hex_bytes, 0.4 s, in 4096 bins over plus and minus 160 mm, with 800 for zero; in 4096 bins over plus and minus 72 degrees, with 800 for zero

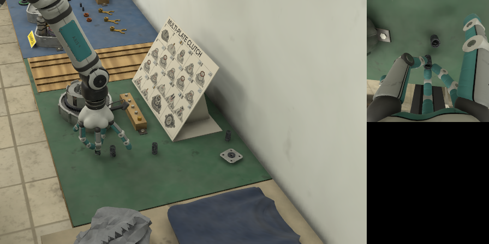R -216 1004 1266, 0 100 0, -39 0 -92, 15, tips 0 -15 146, 96 -31 142, 9 13 147, -9 12 146, -100 -33 140. Base. Camera 1859, 3 58 81, 100 -6 0

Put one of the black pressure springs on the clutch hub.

6935E762E7FF8047A0FFF8008008007DA814819800800800800800800800800800800800800
